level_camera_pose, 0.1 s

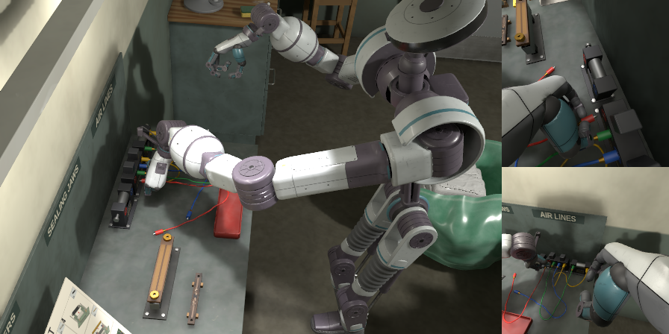R -31 1132 1669, -7 90 -43, -99 0 15, 11, tips 24 36 133, 26 81 135, 9 54 93. L -286 1406 1405, -33 82 47, 1 -50 87, 1, tips 25 -41 133, 27 -70 135, 9 -56 77. Base. Camera 1464, 4 68 73, 100 -5 0
R492783667493590457401500515011t500500500i500500500m500500500 L429852601467582547501450587001t500500500i500500500m500500500 B500500500

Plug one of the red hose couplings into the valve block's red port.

L427852601470581550509450586000t502487493i502511493m500500502
